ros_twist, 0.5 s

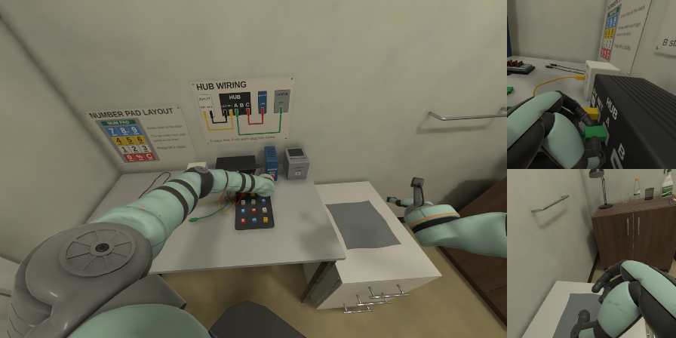R 593 -139 207, 63 52 -58, 51 -84 -21, 18, tips 14 18 90, 14 60 91, 5 37 62. L 543 447 42, 55 60 -58, 72 -70 -5, 5, tips 12 -26 90, 15 -52 93, 5 -37 55. Base. Head 32 38. Camera 105 45 630, 62 42 -67, 53 -85 -4

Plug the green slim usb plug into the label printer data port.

right_twist: {linear: {x: 0.001, y: 0.002, z: 0.000}, angular: {x: 0.00, y: 0.00, z: 0.00}}
right_gripper: {position: 0.017}
right_thumb: {thumb_x: 0.000, thumb_y: 0.000, thumb_z: 0.000}
right_index: {index_x: 0.000, index_y: 0.000, index_z: 0.000}
right_middle: {middle_x: 0.000, middle_y: 0.000, middle_z: 0.000}
left_twist: {linear: {x: -0.017, y: -0.033, z: 0.054}, angular: {x: 0.00, y: 0.00, z: 0.00}}
left_gripper: {position: 0.008}
left_thumb: {thumb_x: 0.000, thumb_y: 0.002, thumb_z: 0.002}
left_index: {index_x: 0.000, index_y: -0.004, index_z: 0.000}
left_middle: {middle_x: 0.000, middle_y: 0.001, middle_z: 0.004}
cmd_vel: {linear: {x: 0.000, y: 0.000}, angular: {z: 0.000}}
head: {pan: 0.00, tilt: 0.00}
